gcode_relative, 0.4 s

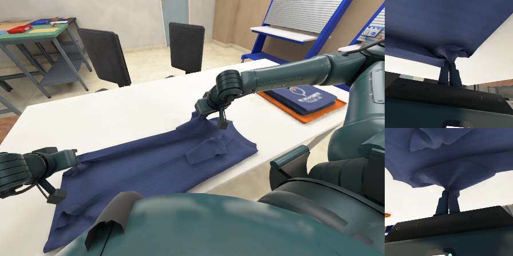R 444 -251 87, 50 0 -86, 0 100 1, 5. L 467 234 47, 63 0 -78, 0 100 0, 4. Base. Camera 102 -34 431, 62 -30 -72, -43 -90 0

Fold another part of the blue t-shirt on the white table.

T1 G91 G1 X-12.7 Y-0.4 Z-28.2 A0.0 B-3.0 C0.0 S0.0
T2 G91 G1 X-3.9 Y0.3 Z-8.0 A0.0 B0.0 C0.0 S0.0
